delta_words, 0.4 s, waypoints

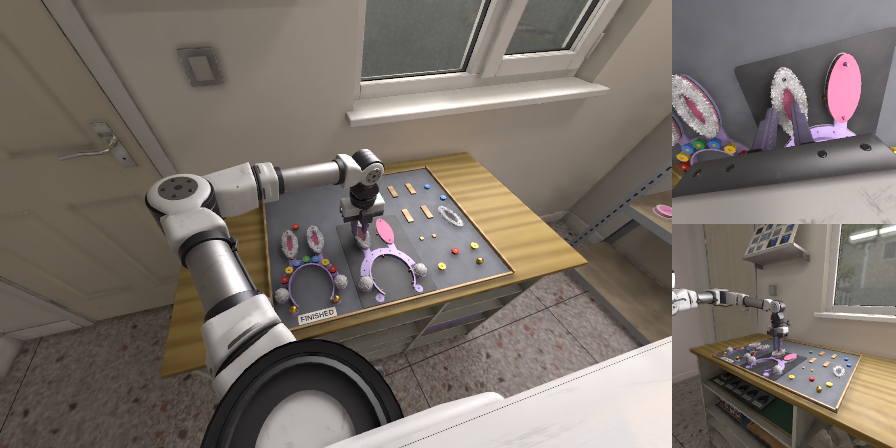R 69 549 453, 0 100 0, 97 0 25, 20. Base. Camera 598, 0 75 66, 100 0 0

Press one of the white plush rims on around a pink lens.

R right 8 down 11 away 2 B500500500
